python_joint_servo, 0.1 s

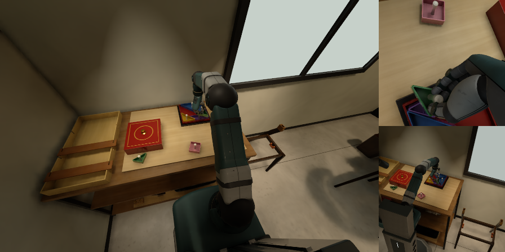R joints 4 44 69 71 -120, 643 -78 141, 20 -53 -82, -41 72 -56, 12, tips 15 33 124, 23 60 126, 7 59 126. Torso joints 581. Base. Camera 16 156 731, 64 -14 -75, -22 -98 0
arm.servo_j([0.071, 0.772, 1.209, 1.247, -2.102])
arm.gripper.move(0.012)
arm.move_thumb(0.015, 0.033, 0.124)
arm.move_index(0.023, 0.060, 0.126)
arm.move_middle(0.007, 0.059, 0.126)
torso.move(0.581)
base.move(0.000, 0.000, 0.000)

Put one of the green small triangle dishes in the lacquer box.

arm.servo_j([0.046, 0.830, 1.104, 1.300, -2.297])
arm.gripper.move(0.010)
arm.move_thumb(0.015, 0.034, 0.124)
arm.move_index(0.023, 0.059, 0.125)
arm.move_middle(0.007, 0.059, 0.125)
